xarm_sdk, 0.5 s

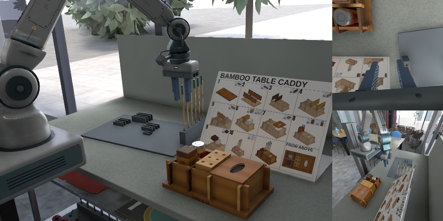R 505 -219 1026, 5 1 -100, -10 99 0, 33. Base. Camera -325 -913 1345, 69 65 -32, 66 -75 -7
arm.set_servo_cartesian([505.3, -218.8, 1026.0, 179.9, 2.7, -174.2])
arm.set_gripper_position(254)
base.move(0.0, 0.0, 0.0)

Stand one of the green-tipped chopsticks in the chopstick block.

arm.set_servo_cartesian([587.1, -149.3, 1069.1, 179.2, 0.2, -171.7])
arm.set_gripper_position(192)
